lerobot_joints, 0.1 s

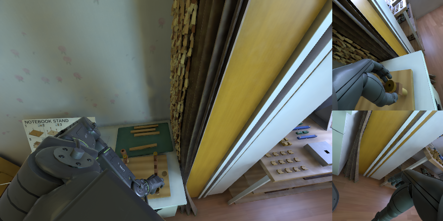R joints -25 38 -33 86 -10 -16 42, 222 -260 735, -9 -3 -100, 95 29 -10, 81, tips 13 -10 103, 18 89 104, 3 90 105, -11 90 102, -24 88 86. L joints 33 55 -114 113 -30 -56 109, 251 200 838, -1 0 -100, -98 21 1, 31, tips 12 -17 104, 20 -61 105, 6 -61 105, -8 -34 55, -18 -33 50. Torso joints 924. Base. Head 35 45. Camera 117 48 1598, 58 41 -70, 58 -81 0
{"right_j1.pos": -24.6, "right_j2.pos": 38.2, "right_j3.pos": -33.2, "right_j4.pos": 85.5, "right_j5.pos": -9.9, "right_j6.pos": -16.4, "right_j7.pos": 42.3, "right_grip.pos": 100, "right_thumb_x.pos": 12.5, "right_thumb_y.pos": -10.4, "right_thumb_z.pos": 103.3, "right_index_x.pos": 17.7, "right_index_y.pos": 89.0, "right_index_z.pos": 104.3, "right_middle_x.pos": 3.3, "right_middle_y.pos": 89.6, "right_middle_z.pos": 105.3, "right_ring_x.pos": -10.5, "right_ring_y.pos": 89.9, "right_ring_z.pos": 102.2, "right_little_x.pos": -23.6, "right_little_y.pos": 87.9, "right_little_z.pos": 85.7, "left_j1.pos": 33.1, "left_j2.pos": 55.4, "left_j3.pos": -114.2, "left_j4.pos": 112.5, "left_j5.pos": -29.6, "left_j6.pos": -56.2, "left_j7.pos": 109.2, "left_grip.pos": 39, "left_thumb_x.pos": 12.2, "left_thumb_y.pos": -17.5, "left_thumb_z.pos": 104.1, "left_index_x.pos": 20.2, "left_index_y.pos": -61.3, "left_index_z.pos": 104.9, "left_middle_x.pos": 5.7, "left_middle_y.pos": -61.2, "left_middle_z.pos": 104.6, "left_ring_x.pos": -8.2, "left_ring_y.pos": -33.8, "left_ring_z.pos": 55.3, "left_little_x.pos": -18.0, "left_little_y.pos": -32.6, "left_little_z.pos": 49.7, "t1.pos": 924.4, "forward.pos": 0.0, "left.pos": 0.0, "turn_left.pos": 0.0, "pan.pos": 35.5, "tilt.pos": 44.6}

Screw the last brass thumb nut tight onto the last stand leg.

{"right_j1.pos": -24.6, "right_j2.pos": 38.2, "right_j3.pos": -33.2, "right_j4.pos": 85.5, "right_j5.pos": -9.9, "right_j6.pos": -16.4, "right_j7.pos": 42.3, "right_grip.pos": 100, "right_thumb_x.pos": 12.5, "right_thumb_y.pos": -10.3, "right_thumb_z.pos": 103.3, "right_index_x.pos": 17.8, "right_index_y.pos": 89.0, "right_index_z.pos": 104.3, "right_middle_x.pos": 3.3, "right_middle_y.pos": 89.6, "right_middle_z.pos": 105.3, "right_ring_x.pos": -10.6, "right_ring_y.pos": 89.9, "right_ring_z.pos": 102.2, "right_little_x.pos": -23.6, "right_little_y.pos": 87.8, "right_little_z.pos": 85.8, "left_j1.pos": 25.9, "left_j2.pos": 50.4, "left_j3.pos": -106.5, "left_j4.pos": 113.0, "left_j5.pos": -22.0, "left_j6.pos": -75.0, "left_j7.pos": 120.6, "left_grip.pos": 38, "left_thumb_x.pos": 12.0, "left_thumb_y.pos": -18.0, "left_thumb_z.pos": 104.1, "left_index_x.pos": 20.2, "left_index_y.pos": -61.4, "left_index_z.pos": 104.9, "left_middle_x.pos": 5.7, "left_middle_y.pos": -61.2, "left_middle_z.pos": 104.6, "left_ring_x.pos": -8.2, "left_ring_y.pos": -33.8, "left_ring_z.pos": 55.6, "left_little_x.pos": -18.2, "left_little_y.pos": -32.4, "left_little_z.pos": 49.6, "t1.pos": 924.5, "forward.pos": 0.0, "left.pos": 0.0, "turn_left.pos": 0.0, "pan.pos": 35.3, "tilt.pos": 44.6}
